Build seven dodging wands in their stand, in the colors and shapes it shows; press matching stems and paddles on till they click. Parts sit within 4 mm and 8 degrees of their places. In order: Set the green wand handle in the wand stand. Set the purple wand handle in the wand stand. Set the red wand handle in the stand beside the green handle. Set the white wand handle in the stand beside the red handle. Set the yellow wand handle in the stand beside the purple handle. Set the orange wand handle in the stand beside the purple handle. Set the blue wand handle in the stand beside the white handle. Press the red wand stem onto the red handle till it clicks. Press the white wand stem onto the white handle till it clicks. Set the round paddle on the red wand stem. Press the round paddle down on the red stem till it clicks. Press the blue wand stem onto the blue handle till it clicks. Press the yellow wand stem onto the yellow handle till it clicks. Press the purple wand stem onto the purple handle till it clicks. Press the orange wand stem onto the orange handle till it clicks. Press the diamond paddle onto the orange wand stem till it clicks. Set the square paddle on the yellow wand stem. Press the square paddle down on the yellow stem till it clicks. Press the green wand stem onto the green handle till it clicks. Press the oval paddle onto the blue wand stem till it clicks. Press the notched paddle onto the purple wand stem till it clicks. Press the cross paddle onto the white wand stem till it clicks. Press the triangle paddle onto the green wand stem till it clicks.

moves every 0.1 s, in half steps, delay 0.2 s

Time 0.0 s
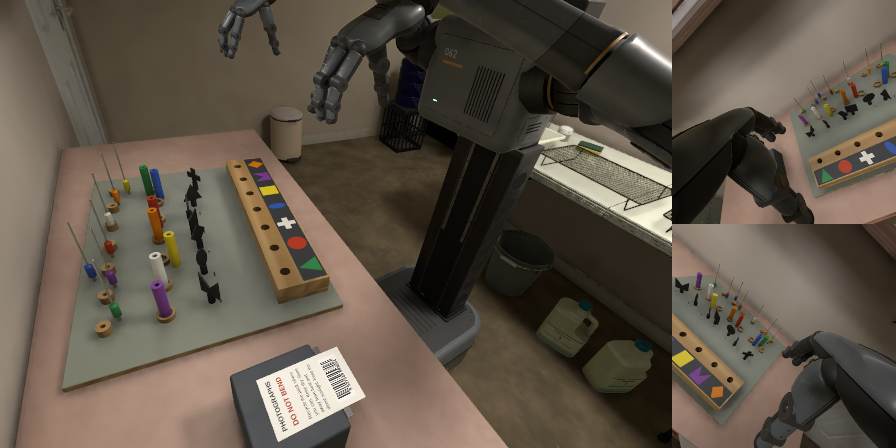C537 R454545472500600499417499445096t517487622i529606624m506607625r482607621e525499558 L508540375500600500584500555096t517513622i529394623m506393625r482393621e601526342

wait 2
Lr501511501
Lr504542495
Lr505562468
Lr503550450
Lr501522458
hold
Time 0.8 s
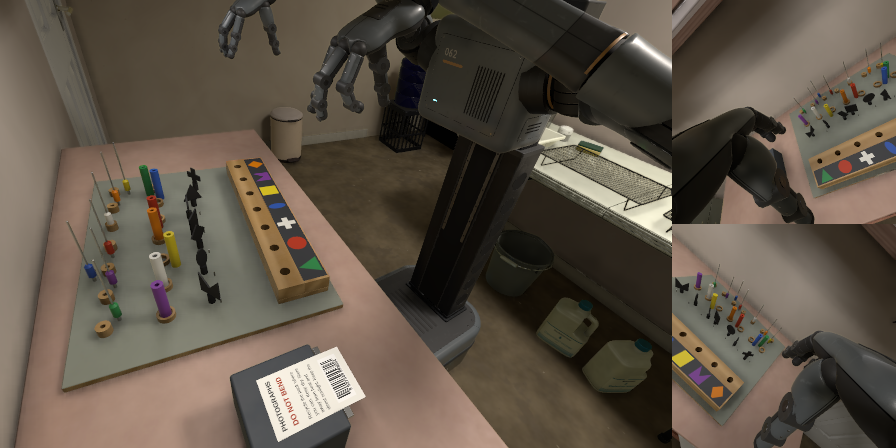C537 R454545472500600499417499445096t517487622i529606624m506607625r482607621e525499558 L508540375500600500584500555096t517513622i529394623m506393625r487450601e601526342

Lr500501493
Lr500499495
hold
Rr501490501
Rr504458495
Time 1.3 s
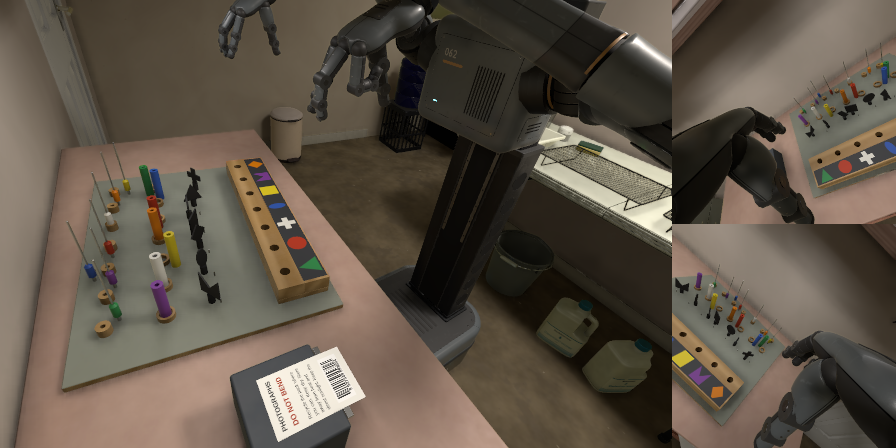C537 R454545472500600499417499445096t517487622i529606624m506607625r482607621e525499558 L508540375500600500584500555096t517513622i529394623m506393625r487460568e601526342

Rr505437468
Rr503451449
Rr501479456
Rr500497478
Rr500500492
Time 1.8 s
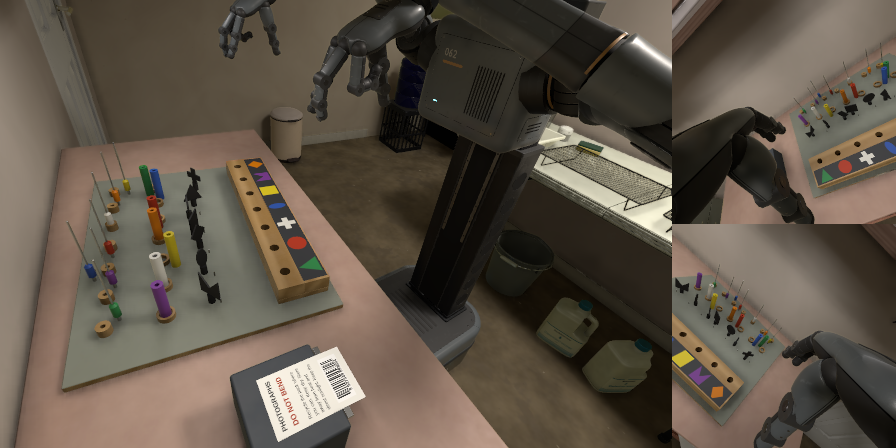C537 R454545472500600499417499445096t517487622i529606624m506607625r487541580e526499558 L508540375500600500584500555096t517513622i529394623m506393625r487460567e601526342

hold
B505500497
B517500490
B532499481
B545499473
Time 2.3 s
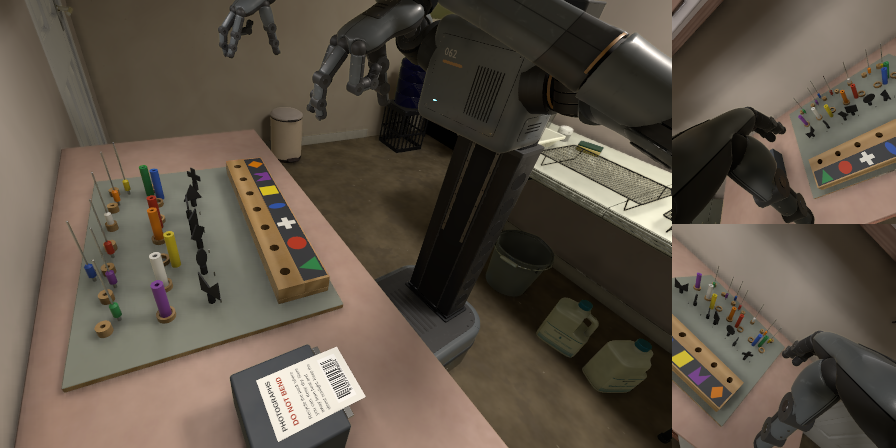C537 R454544472499600499417499445096t517487622i529606624m506607625r487540567e525499558 L507539375500600500584500555096t517513622i529394623m506393625r487460567e600526342

R486508496 B553498469
L492504499 B556498468
B552499470
B542499478
B528499484
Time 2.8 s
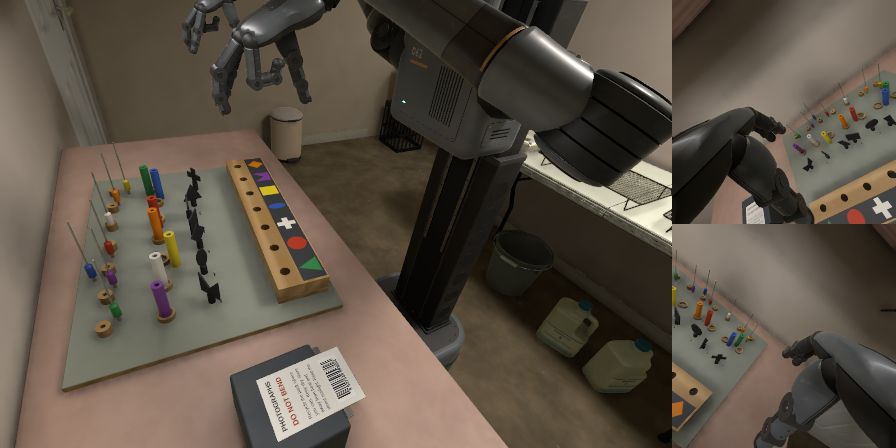C537 R431545475500600500411500454096t517487622i529606624m506607625r487540567e514499554 L473540372500600501589499545096t517513622i529394623m506393625r487460567e567526331

B513500492
R510494502
L510494502
hold
hold
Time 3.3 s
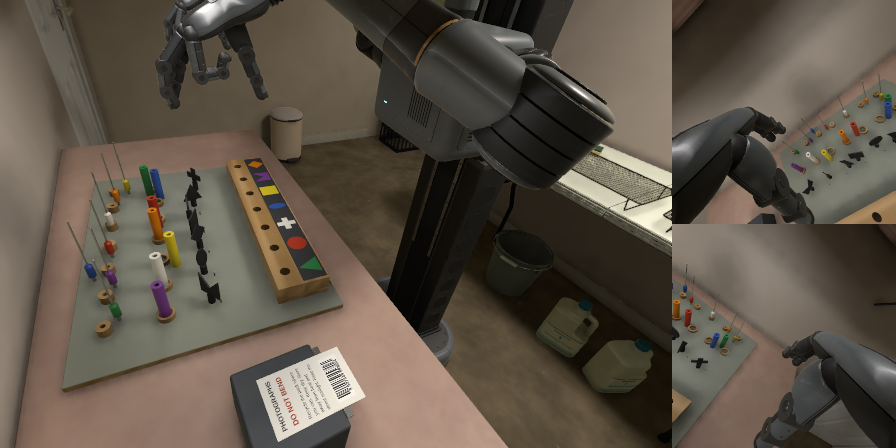C537 R423545476500600499409499458096t517487622i529606623m506607625r487540567e507499551 L461540372500600500591500542096t517513622i529394623m506393625r487460567e548526326

hold
hold
hold
hold
hold
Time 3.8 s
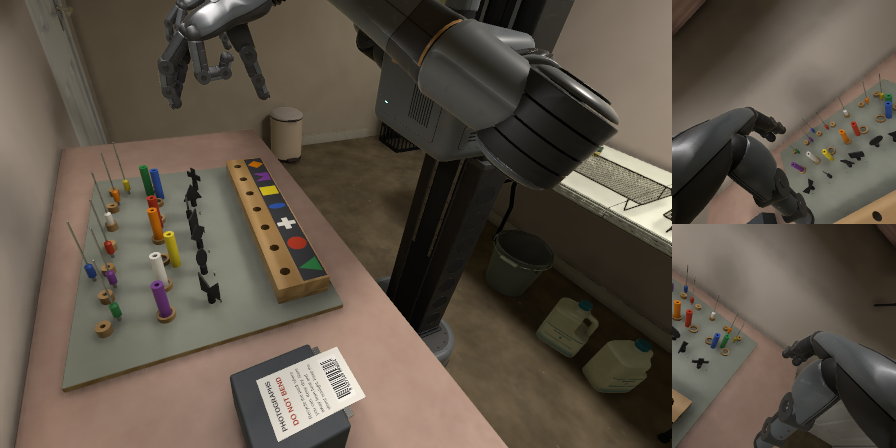C537 R423545476500600500409499458096t517487622i529606623m506607625r487540567e507499551 L462540372500600500591500542096t517513622i529394623m506393625r487460567e549526326

R477512499500502500500t500502501i500498501m500498500 L478518517504496502500t500498501i500502501m500502500
R454528502500504500500t500507502i499493501m500492500e433592515 L457536534506490502500t500493502i499507501m500508500
R439554506500508500500t500511502i499489501m500488500 L437550549507486503500t500489502i499511501m500512500
R437572504500508500500t500510501i499488500m500488500 L426558560508484506500t500490501i499512500m500512500
R454582502500508500500t500512500i499489500m500488500 L426560560510484507500t500488500i499511500m500512500
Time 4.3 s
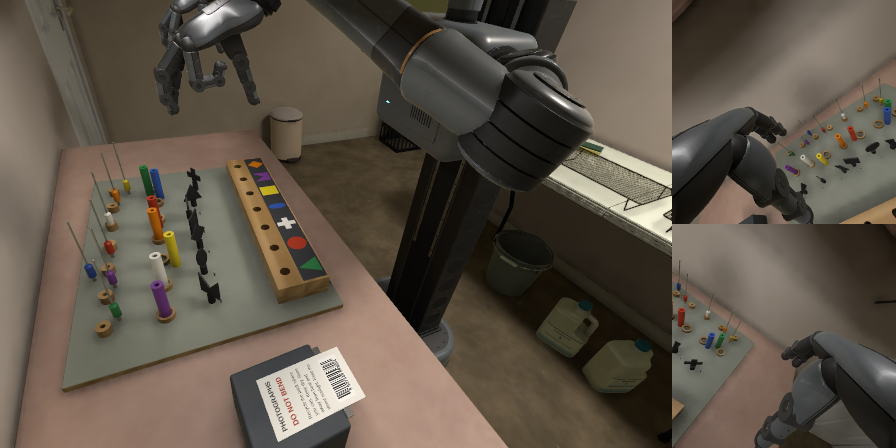C537 R418549476499600499408499460093t517492623i528600625m506601625r487540567e500508553 L456544377499600503589500546093t517508623i528400625m506399625r487460567e544528328

R472582499500508500500t500510500i499488500m500488500 L432560558510484507500t500490500i499512500m500512500
R487572499499508502500t500510500i499488500m500488500 L432560558509484508500t500490500i499512500m500512500
R496560500499506502500t500511500i499489500m500488500 L430562561509484508500t500489500i499511500m500512500e444524554
R497534501t500510500m500489500 L428564561509482508500t500490500i500505500m500507500
R500512500t500509500i500495500m500495500 L429564559509482510500t500491500i500505500m500505500
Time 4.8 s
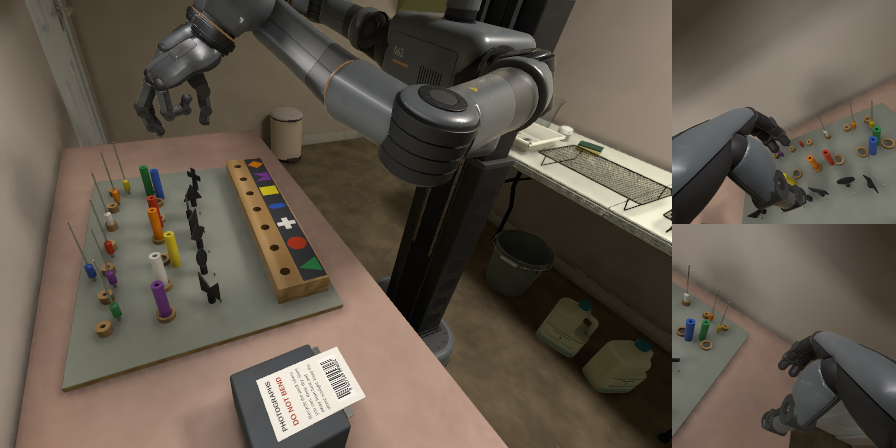C537 R408570477500600499406499467056t517509624i527581625m506582625r487540567e490526552 L436561393493599511581499559056t517491624i527419625m506418625r487460567e526536340

R500500500t500501500 L430564557509484510500t500499500
Rt501514498i499490499m500492498r500500498 L430564557509484510500t501486497i499511498m500510497r500500498
Rt500503500i500498500m500498500r500500501 L430566557509484510500t500498500i500501500m500502500r500500501
Rt500510498i500495499m500495499r500500499 L432568558509482510500t500489498i500505499m500505499r500500499e467520582
Rt499497500i500503500m500503501r500500501 L438566552509482510500t499504501i500496501m500496502r500500501
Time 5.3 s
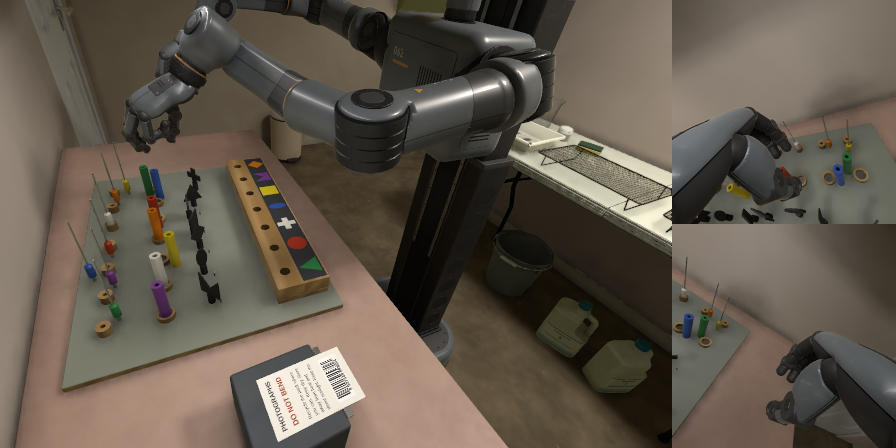C537 R408573477500600499405499468031t517523623i526570624m506570624r487540566e490527552 L416579410483597517570499571031t518477623i526430624m506430623r487460566e513543358

L446560544507484509500m500497501
L462552532505488509500
L477540518504492506500
L489524506503496503500
hold
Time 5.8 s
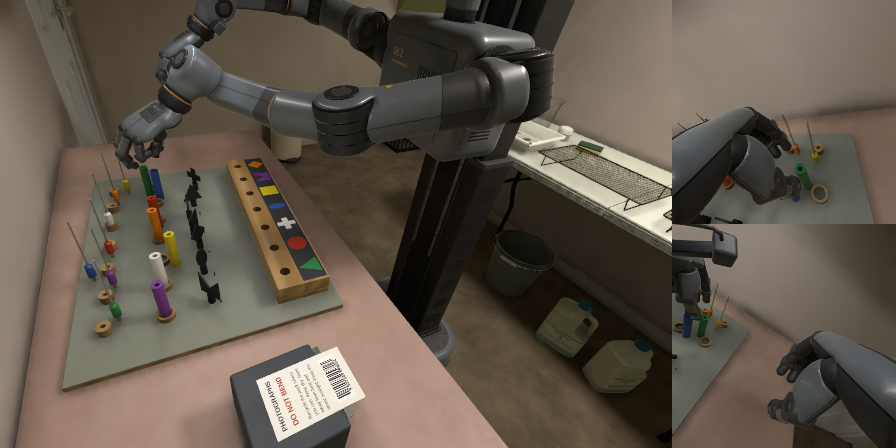C537 R408573477500600499405499468034t517522623i526572624m506573625r487540567e490527552 L402595422474594520560500580036t517479624i526427625m506427625r487460567e506549379

hold
hold
hold
hold
L497510503t500494500i499506500m500505500
L494520504
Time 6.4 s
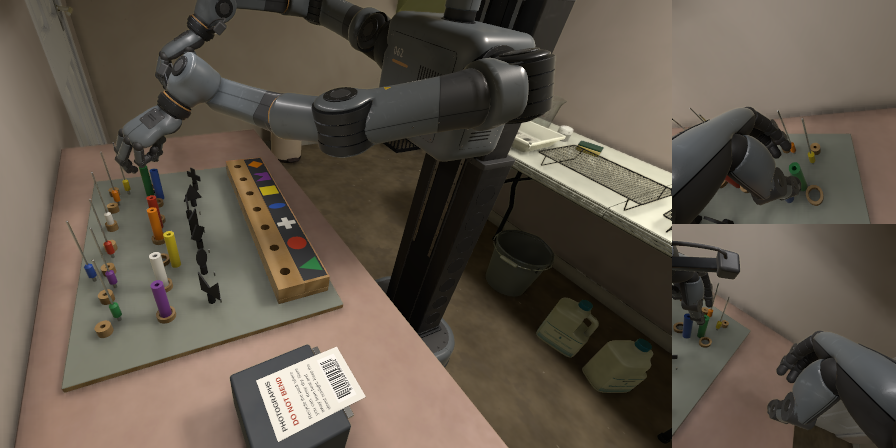C537 R408573477500600499405499468034t516521623i526572624m506573625r487540567e490527552 L401597422473594521559500580037t517480624i526427625m506426625r487460567e506550382

L496524505t500494500i499506500m500505500
L494520504t500495500i499506500m500505500
L496516505t500496500i499506500m500505500
L497512503t500495500i499506500m500506500
Lt500495500i499507500m500506500
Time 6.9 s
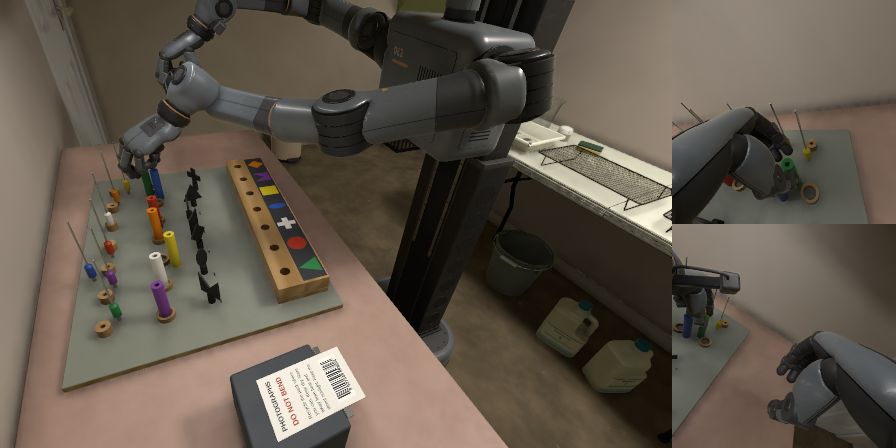C537 R408573477500600499405499468034t516521623i526572624m506573625r487540567e490527552 L400602423473594521559500580021t517472624i525435625m506434625r487460567e506552385

L500502500t500495500i499507500m500506500
Lt500495500i499507500m500506500
Lt501492497i500505498m500504498
Lt503476491i499511495m500509495r500500498
Lt505463482i499518491m500516491r500500497
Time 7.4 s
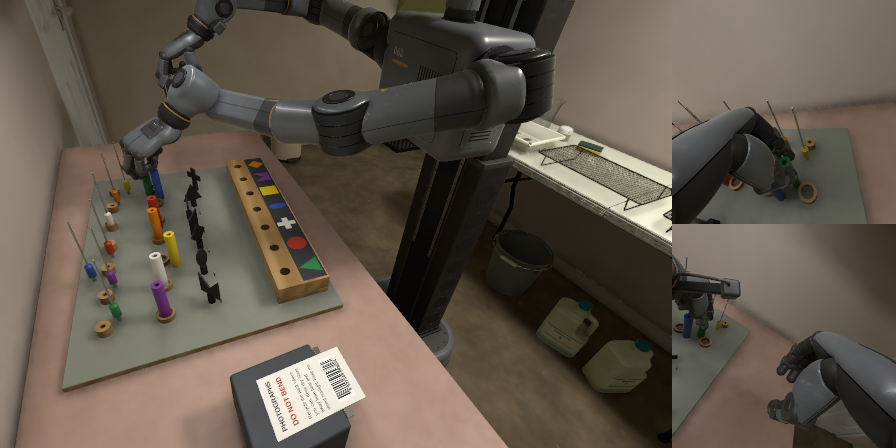C537 R408573477500600499405499468034t516521623i526572624m506573625r487540567e490527552 L399603423473594521559500580010t517468625i524443626m506441626r487460567e506553387

Lt506461479i498520490m500518489r500500497
Lt506462480i498521490m500519489r500500497
L502494501m500520489r500500497
L502468501t504469483i499507496m500527485r500500497
L500436500t504473487i499507497m500525487r500500497e492468488
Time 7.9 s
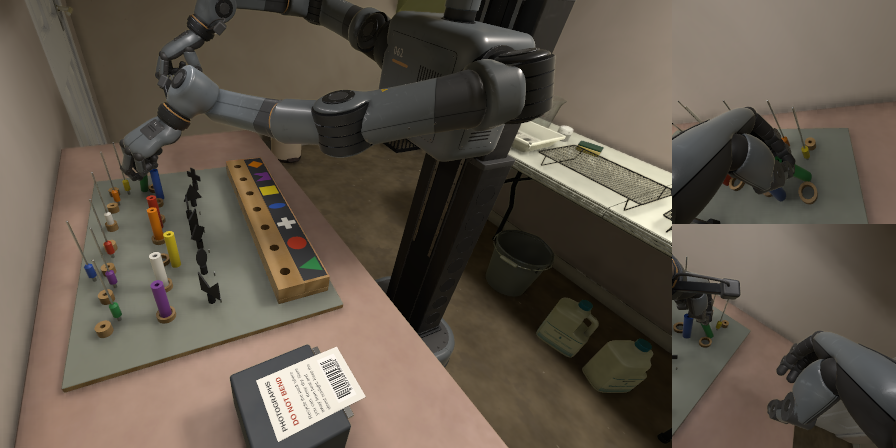C537 R408573477500600499405499468034t516521623i526572624m506573625r487540567e490527552 L399603423473594520559500580000t517459621i523455620m506437626r487460563e506553387

L500408500t504480491i500504498m500522489e491454485
L503394499t503481492r500499497e493452486
L506390496500506500500m500521489e494452478
L514400488498514499500i500503499
L542434464498520499500r500499499
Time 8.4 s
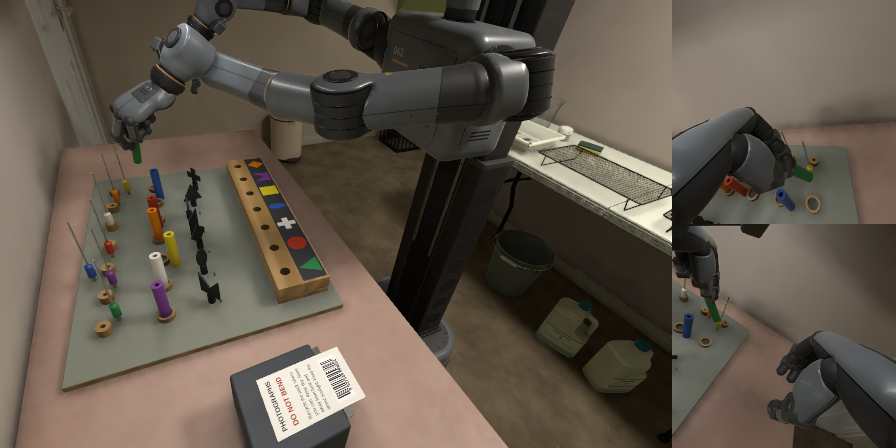C537 R408573477500600499405499468034t516521623i526572624m506573625r487540567e490527552 L400582423473594521560500580000t517460622i523455620m506437626r487459558e505544383

L573468442499526497500
L589494430499528497500t503476489i500505497m500523488r500499499
R502498496 L592502428498528499500t504473486i499507496m500525486e570522378
L591508430499530497500t505470484i499508495m500526485e579516388
R501500503 L589512436499530497500e583514403
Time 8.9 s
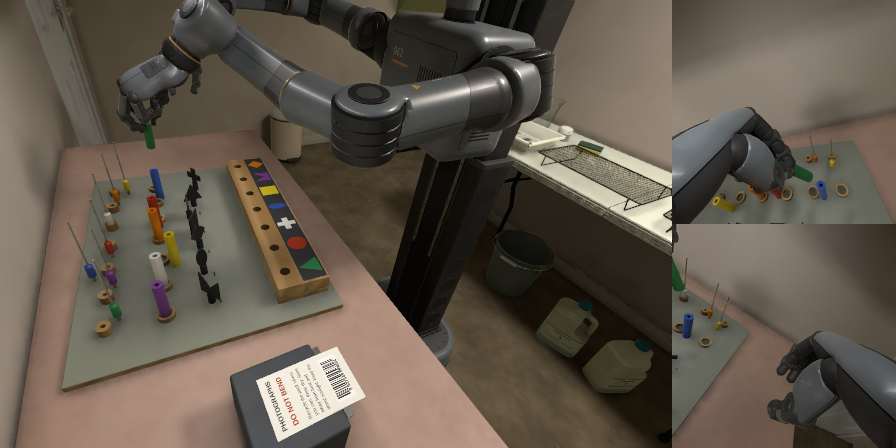C537 R408573477500600499405499468034t516521623i526572624m506573625r487540567e490527552 L416570411478594524576501565000t517460622i523456620m506437626r486458556e512542360

L589516436499528497500i499509496m500527485e593512411
L590518432499528497500
L590518432499528497500
L589520434499530497500t506468484i499510495m500528485
L589522436499530497500
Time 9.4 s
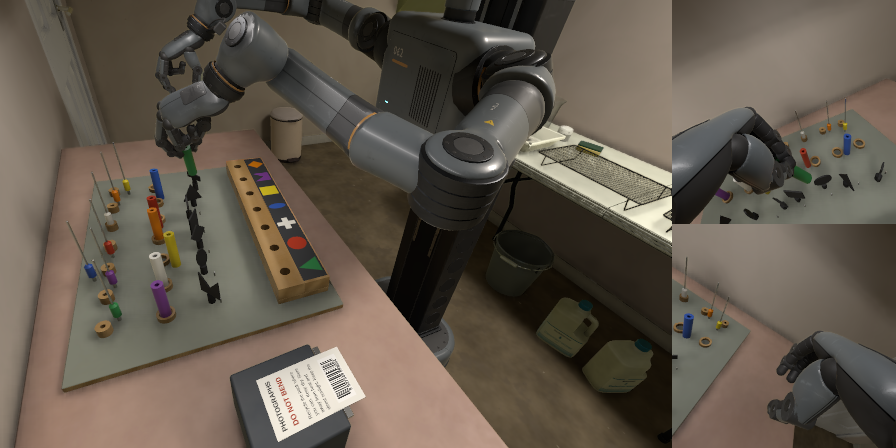C537 R408573477500600499405499468034t516521623i526572624m506573625r487540567e490527552 L440572393485595528590501543000t515461622i523456621m506437626r486457556e536546334

L589522434499528497500e625472458
L589524434499528497500t508466483i499510494m500529483e626460470
L587524435498530499500e625448482
L587528435498530499500e620438495
L584530436499528497500e605428508
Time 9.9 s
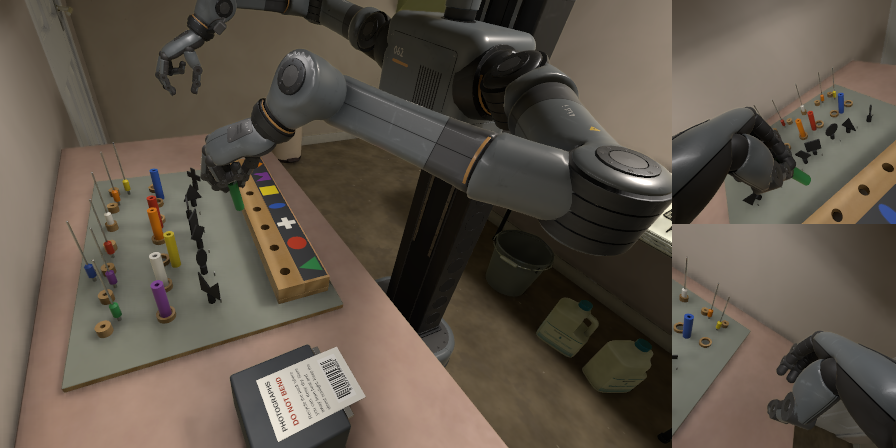C537 R408573477500600499405499468035t516521623i526572624m506573625r487540567e490527552 L465578375494596529598501518000t514462622i523457621m506438626r486457556e568541321

L577534442499528497500
L564536452498526499500
L543538466500520500500t510466483
L521536483500510500500
L508524492
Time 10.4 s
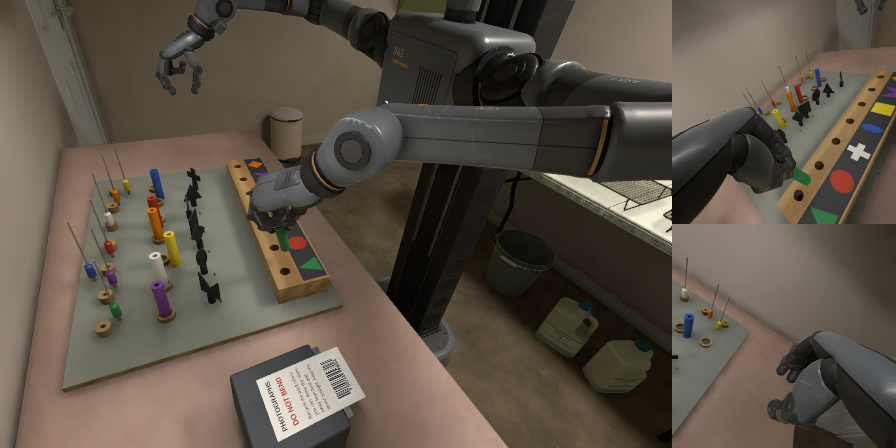C537 R408572477500600499405499468035t516521623i526572624m506573625r487540567e490527552 L485587360500596528600502493000t514462623i523457621m506438626r486457556e594524323

L501510498499502497500t507472487i499506496m500526485
Lt506476490i500504498m500523487
L500498500500500500500
Lm500524487
hold
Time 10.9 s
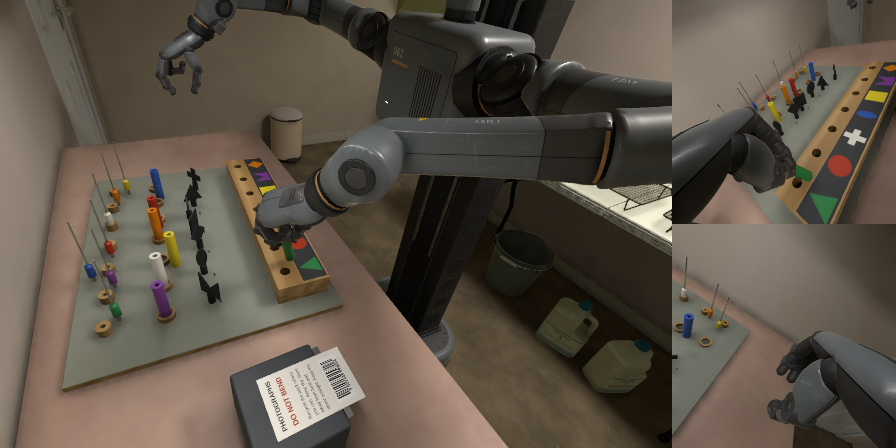C537 R408573477500600499405499468035t516521623i526572624m506573625r487540567e490527552 L487591359502596528599501489000t519461623i523457620m506439626r486457556e595524323

Lt502478491m500523487
L499500502495508502500
L501500503488514503500
L501500503483520504500
L501500503481524505500
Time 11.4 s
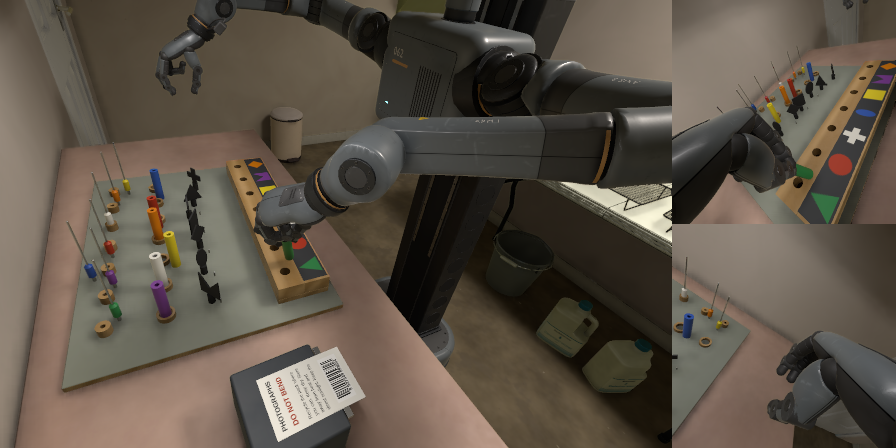C537 R408573477500600499405499468035t516521623i526572624m506573625r487540567e490527552 L487591359502597525599502485000t519462623i523457620m506439626r486457556e595524323

L501498503480526507500
L503498503480528507500
L502500505479528508500
L502500505480526511500
L503500503483526510500
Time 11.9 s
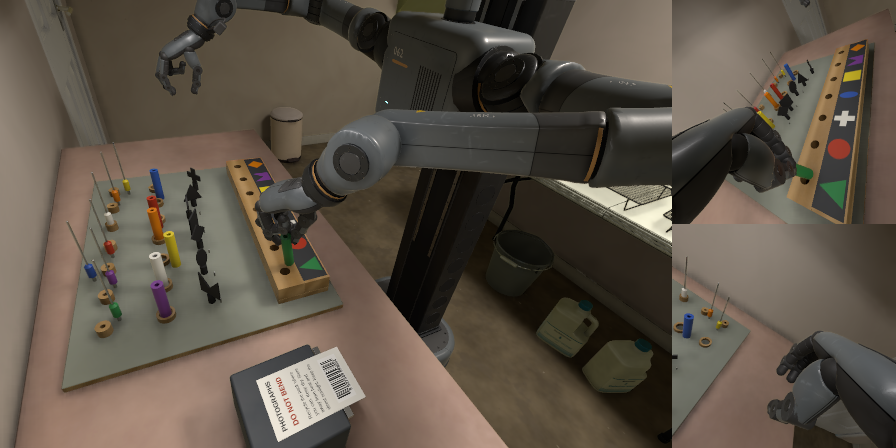C537 R408573477500600499405499468035t516521623i526572624m506573625r487540567e490527552 L487591359500600506593502462000t519462623i523457620m506439626r486457556e594525323

L502500501484524511500
L502500501487520510500
L504500502491516507500t501478491
L502500501494508504500
hold
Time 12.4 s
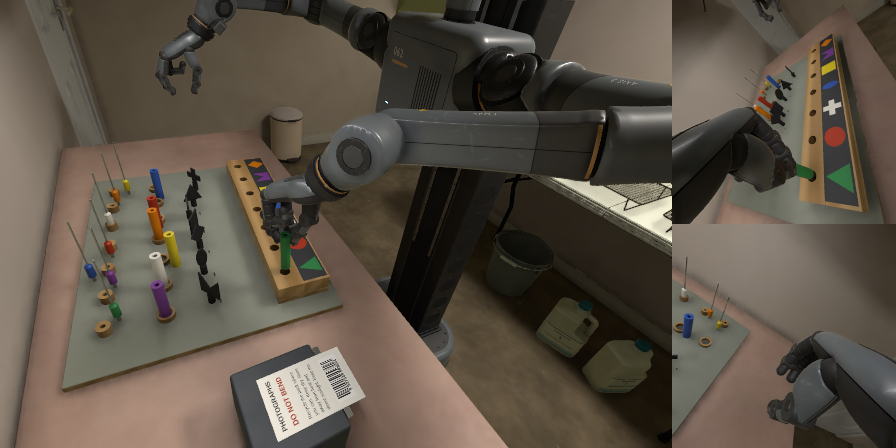C537 R408573477500600499405499468035t516521623i526572624m506573625r487540567e490527552 L487591359490599492582504443000t519462623i523457620m506439626r486457556e594524323

hold
L500502500
L500504500498500499500
L499508502496500498500
L499510502496500498500t500478491m500524486
L499512502
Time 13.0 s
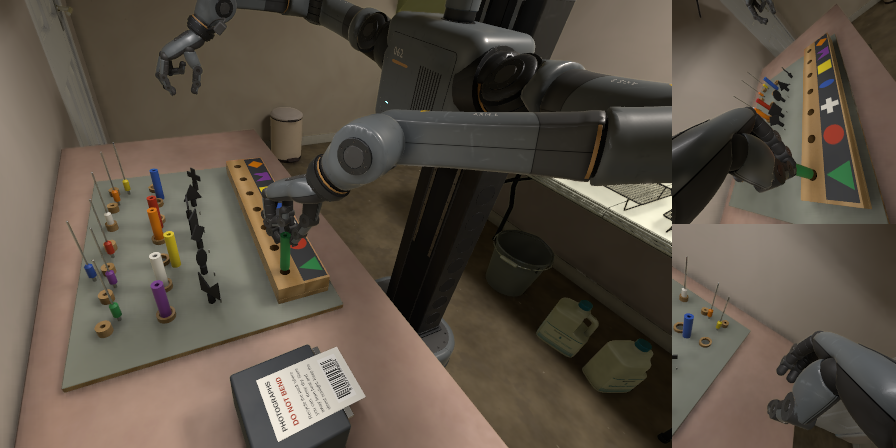C537 R408573477500600499405499468035t516521623i526572624m506573625r487540567e490527552 L487592359489599490581503441000t519462623i523457620m506439626r486457556e595524323

L500512500
L500512500
L500512500
L500510500
L500510500t499479491
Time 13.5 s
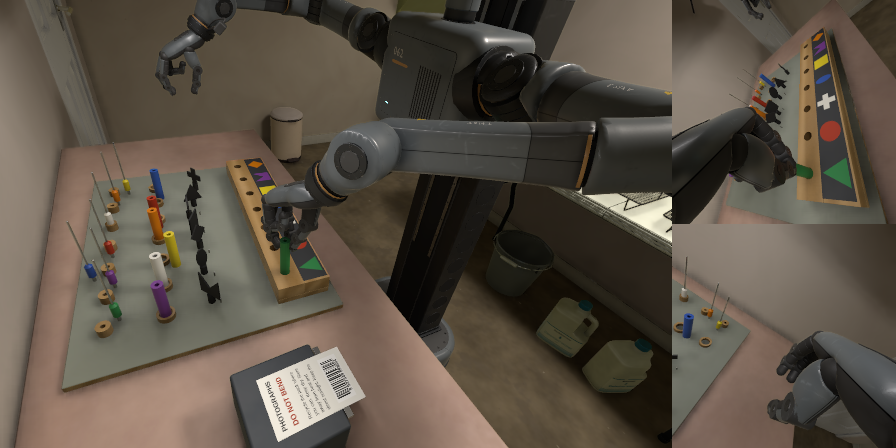C537 R408573477500600499405499468035t516521623i526572624m506573625r487540567e490527552 L487595359490599489581501441000t519461623i523457620m506439626r486457556e593527322

L502512501
L502512501
L500510500
L500510500
L500512500
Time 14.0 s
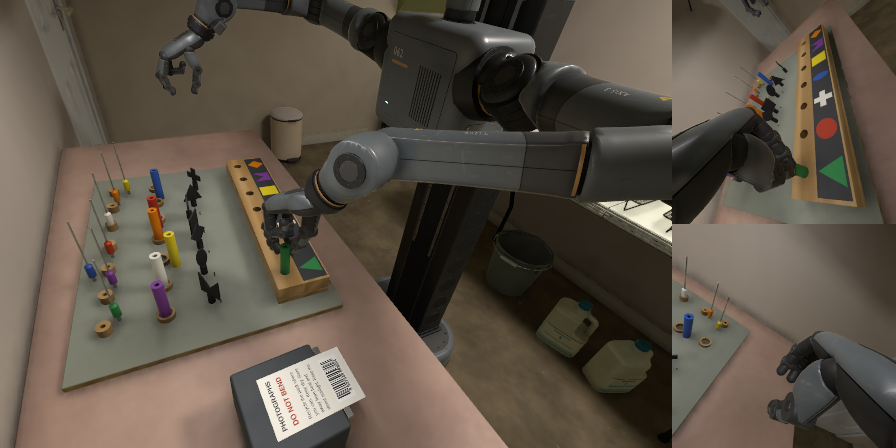C537 R408573477500600499405499468035t516521623i526572624m506573625r487540567e490527552 L487598359490599489581501441000t518461623i523458620m506439626r486457556e593529322

L500510500
hold
hold
Lt499482493m500521488
Lt499493498i500501500m500508497
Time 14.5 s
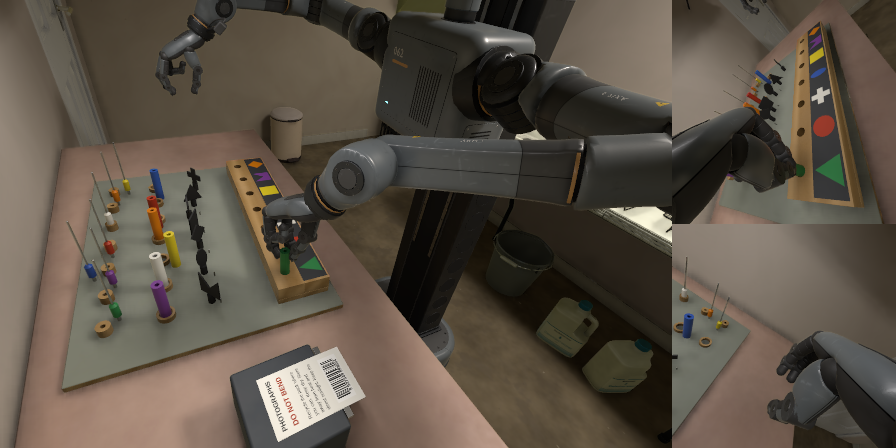C537 R408572477500600499405499468035t516521623i526572624m506573625r487540567e490527552 L487600359490599489581502441000t518462623i523458620m506439626r486457556e593530322

Lt500501500i500499500m500499500
Lt500501500i500498500m500499500
Lt501501500i500497500m500499500
Lt501501499i500497500m500499499
Lt501503499i501493501m500496499r500500501
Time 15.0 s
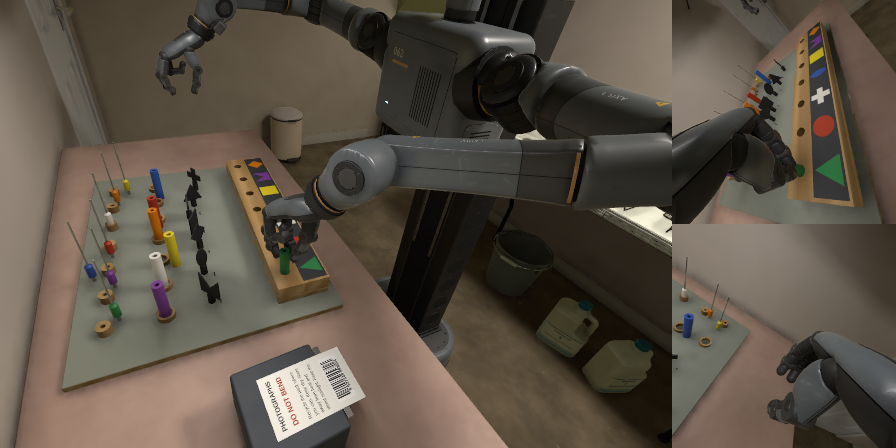C537 R408573477500600499405499468035t516521623i526572624m506573625r487540567e490527552 L487600359490599489581501441002t517465624i523456620m506436626r486457556e593530322

Lt500510500i501486503m500491499r500501505
Li502481504m500491499
L500484500t499504500i501487503m500499499r500501505
L500458500t499505500i501487501m500497499r500501505
L483442493501498498500t499507500i501489501m500496500r500501505
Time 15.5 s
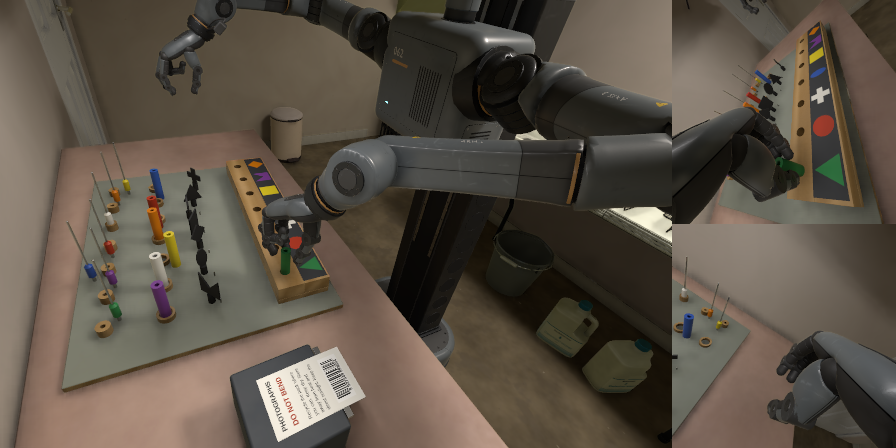C537 R408573477500600499405499468035t516521623i526572624m506573625r487540567e490527552 L487600359490599489581501441024t518474623i525439624m506427625r487458561e593530322

L452444479503492497500m500497500
L425458468506488496500
L411478459507488494500e424542489
L405490457506488496500i500499500
L404498459506486496500
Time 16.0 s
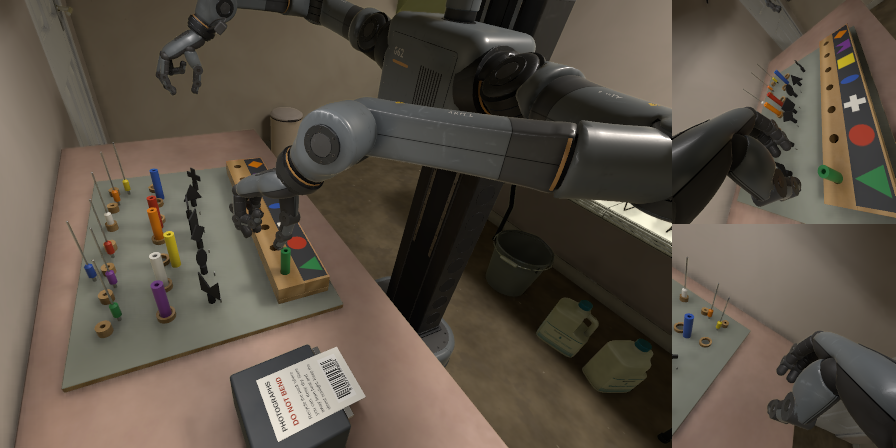C537 R408572477500600499405499468035t516521623i526572624m506573625r487540567e490527552 L476587354493599491584501446038t517480623i526426625m506425625r487460566e587531321

L406506460506486496500
L406512460505486498500
L413520460505486498500
L424530465505486498500
L446534474504488500500
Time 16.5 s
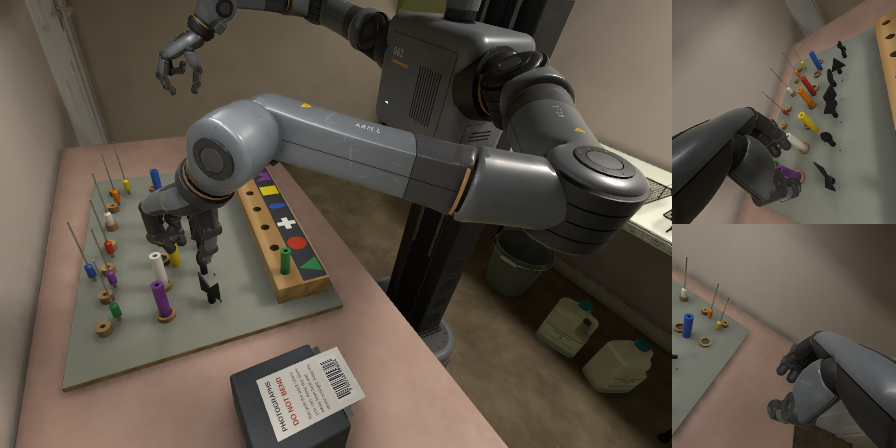C537 R408572477500600499405499468035t516521623i526572624m506573625r487540567e490527552 L450588344498600497590500457039t517481623i526426625m506425624r487460566e563542322

L471536486502492501500
L490530493500496500500
L497514497e499500502
hold
L501500498
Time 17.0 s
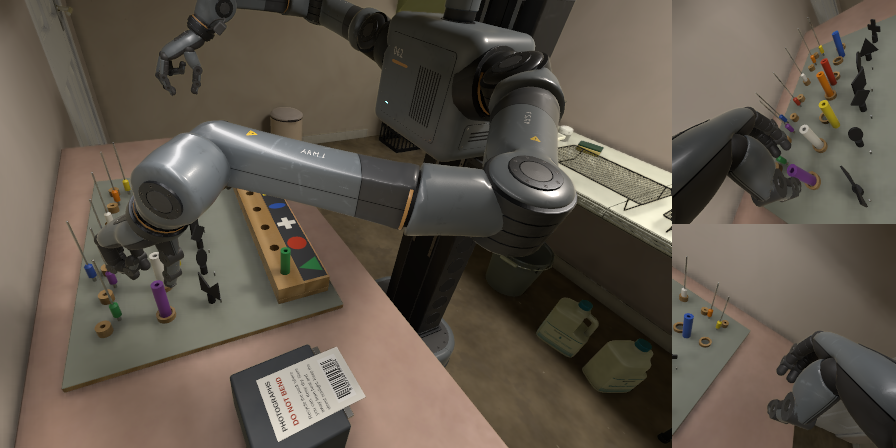C537 R408572477500600499405499468035t516521623i526572624m506573625r487540567e490527552 L440597339500600500593500463039t517481623i526425625m506425624r487460566e551548326

hold
hold
L500514500t500498500i500504500m500503500
L503526499t500495500i499506500m500505500
L503530499i499506500m500505500
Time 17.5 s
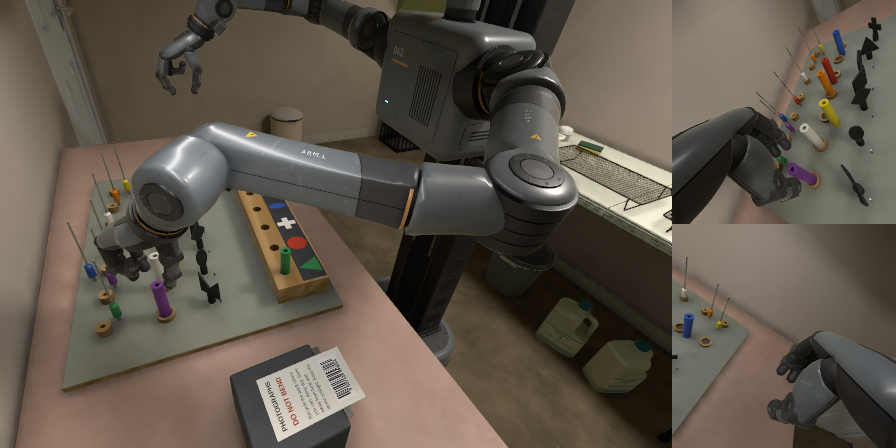C537 R408573477500600499405499468035t516521623i526572624m506573625r487540567e490527552 L440597339500600500593500463039t517481623i526426625m506425624r487460566e551547326

L501524498t500496500i499506500m500505500
L500518500t500497500i499506500m500505500
L500514500t500497500i499506500m500505500
L500508500t500496500i499506500m500505500
Lt500496500i499506499m500505500
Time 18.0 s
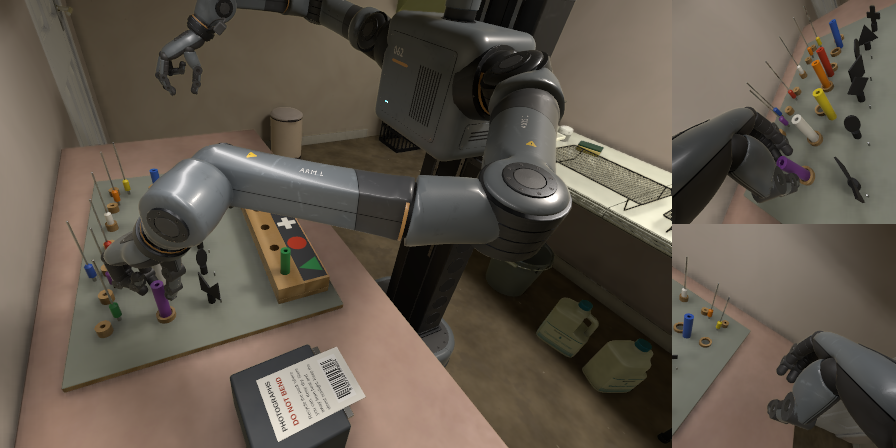C537 R408573477500600499405499468035t516521623i526572624m506573625r487540567e490527552 L440604339500600500593500463024t517475623i525436625m506433625r487460566e551550326

Lt500496500i499507499m500505500
L502500501t500496500i499506500m500505500
Lt500496500m500505500
Lt500501500i500499500m500505500
Lt501492498i500505498m500503498
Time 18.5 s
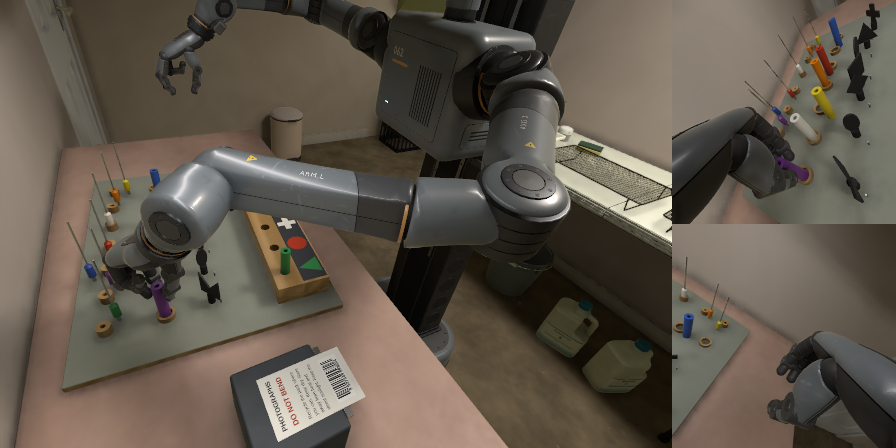C537 R408573477500600499405499468035t516521623i526572624m506573625r487540567e490527552 L440604339500600500593500463011t516470624i524444625m506441625r487460566e551550327

Lt503476492i499512495m500509495r500500498
Lt504469488i499515494m500512493r500500497
Lt503472489r500500497
L500494500t503472489i499515494m500514493r500500497
L500472500t503472488r500500497
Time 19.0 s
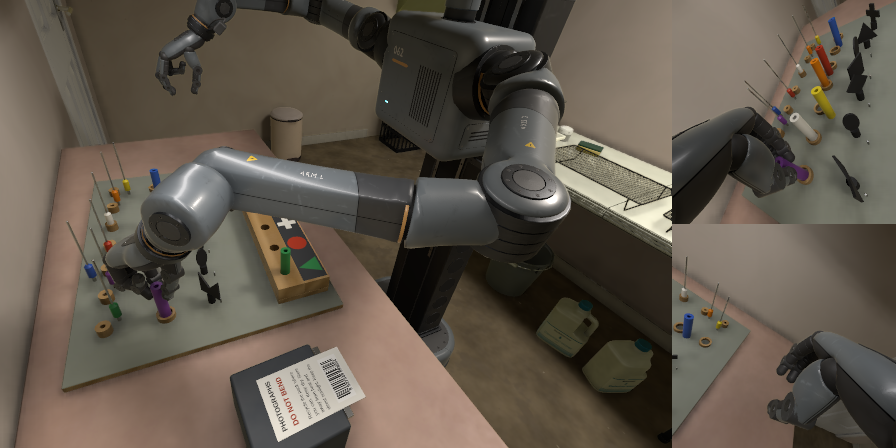C537 R408573477500600499405499468035t516521623i526572624m506573625r487540567e490527552 L440604339500600500593500463007t517467623i524446624m506443624r487460564e551550327

L501446507t504471487i499516493m500515492r500500497
L505432533501500503500r500500497
L508432562
L509446585r500499498e504478495
L512462594t504468485i499518492m500517491r500499498e496482498
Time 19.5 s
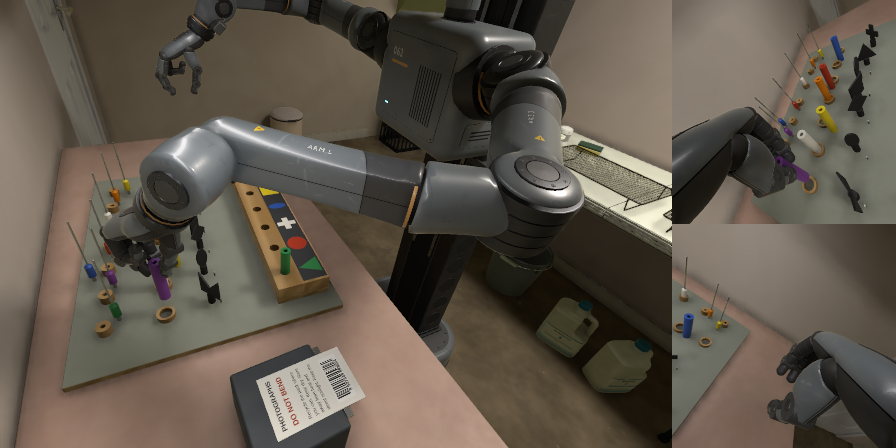C537 R408573477500600499405499468035t516521623i526572624m506573625r487540567e490527552 L441593343499600501593501463006t517467623i524446625m506442625r487459559e552547325

L514474600t505464482i498520490m500519489
L513480601502500501500r500499499
L512484603m500520489
L514488604t506463481r500499499
L513492606502500501500
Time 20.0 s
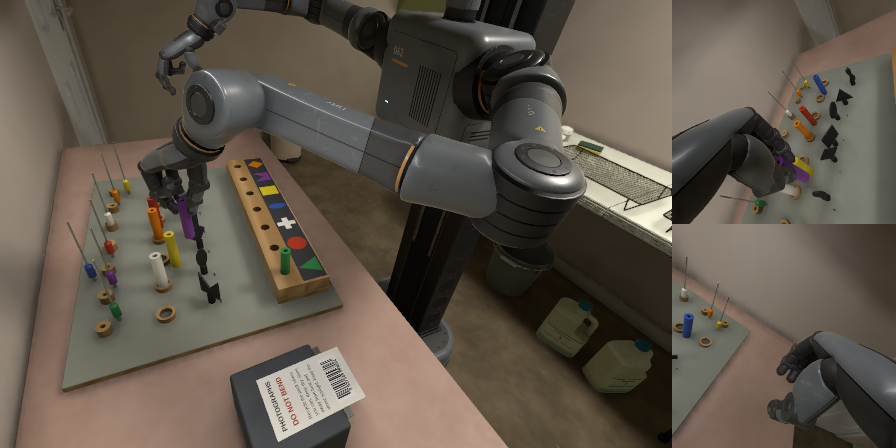C537 R408573477500600499405499468035t516521623i526572624m506573625r487540567e490527552 L444584370498600501593502464006t516466623i524447624m506442625r487458557e551544325

L512496603
L512500603
L514502604e459510524
L514502604501500503500
L513506601
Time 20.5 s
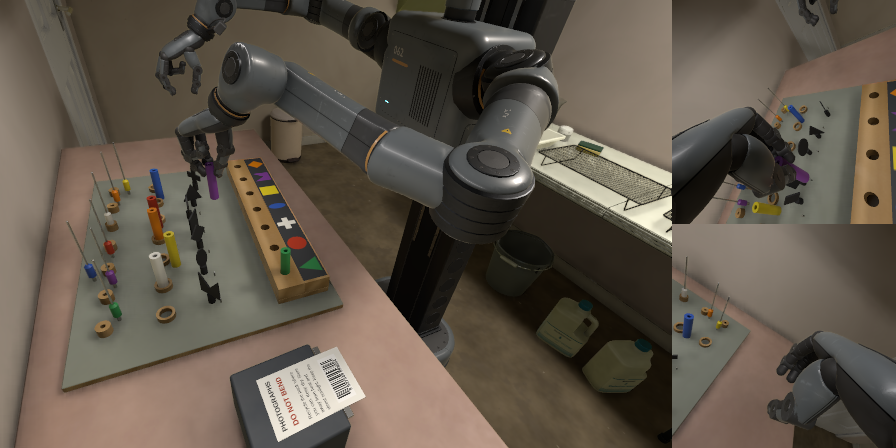C537 R408573477500600499405499468035t516521623i526572624m506573625r487540567e490527552 L448583398498600501593502464005t516466623i524447624m506442625r486457556e542547330

L514510604
L513514601
L511520590501500503500
L509526576
L507532549
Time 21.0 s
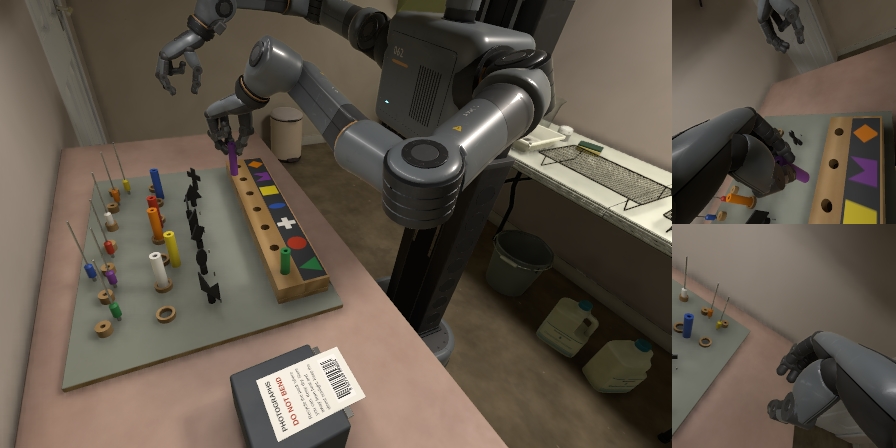C537 R408573477500600499405499468035t516521623i526572624m506573625r487540567e490527552 L451585426497600502593504464005t516466623i524447624m506442625r486457556e529552341

L504530521
L501520507
hold
hold
hold
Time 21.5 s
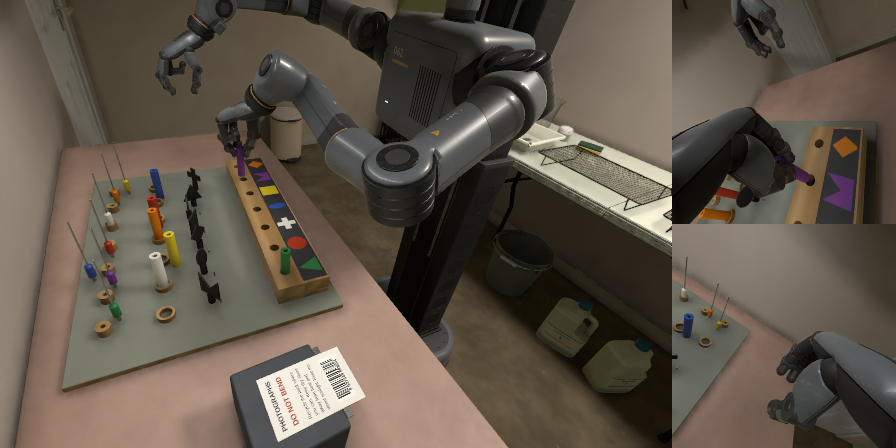C537 R408573477500600499405499468035t516521623i526572624m506573625r487540567e490527552 L452592435496600502593504464005t516466623i524447624m506442625r486457556e524557347

hold
L501500498
hold
L501498498
hold
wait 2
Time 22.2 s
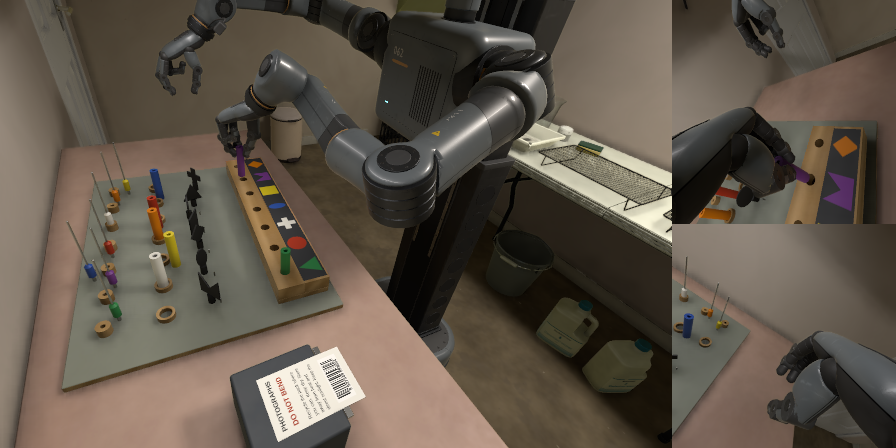C537 R408573477500600499405499468035t516521623i526572624m506573625r487540567e490527552 L452592435496600502593505464005t516466623i524447624m506442625r486457556e525557347

L502502501
L503508503498500499500
L503510503
L503510503498500499500e494492504
L501510503e497496501
L500510500t506464482m500521488
L500512500
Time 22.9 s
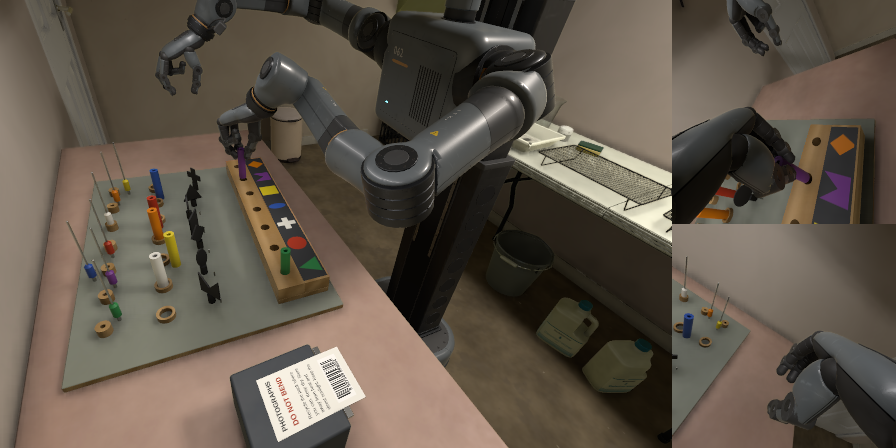C537 R408573477500600499405499468035t516521623i526572624m506573625r487540567e490527552 L453594436497600501593503464005t516466623i524447624m506442625r486457556e524557348

L501512498
L500510500
L500510500
L500512500
L501512498
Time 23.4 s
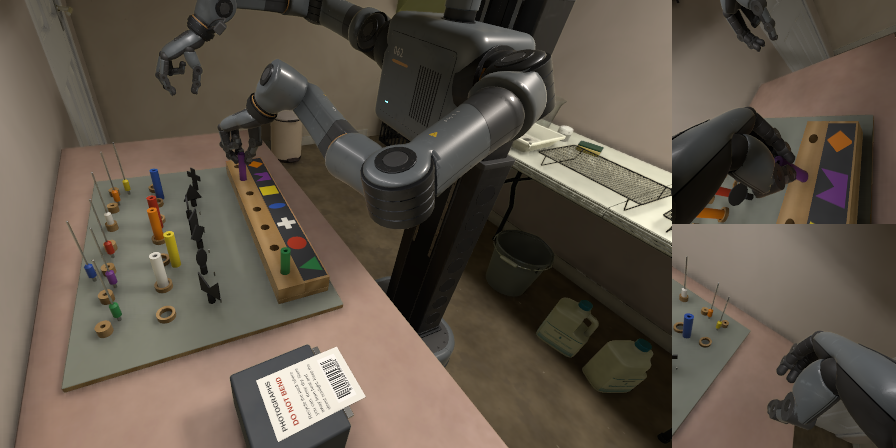C537 R408573477500600499405499468035t516521623i526572624m506573625r487540567e490527552 L453597436497600501593503464005t516466623i524447624m506442625r486457556e524558348

L503512499
L502512501
L500510500
L500508500
L500506500
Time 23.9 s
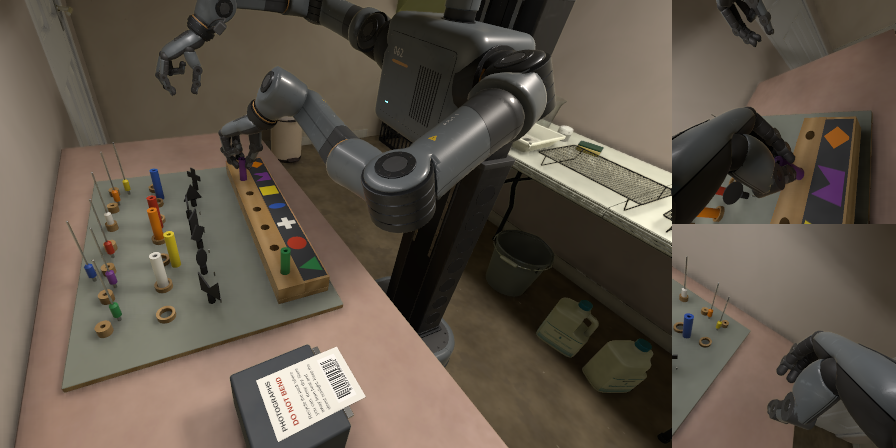C537 R408573477500600499405499468035t516521623i526572624m506573625r487540567e490527552 L453600435497600501593503464005t516466623i524447624m506442625r486457556e525560348

hold
hold
Lt504474490i499514494m500515492
Lt501492498i500504499m500505498
Lt500501500i500499500m500499500
Lt500501500i500499500
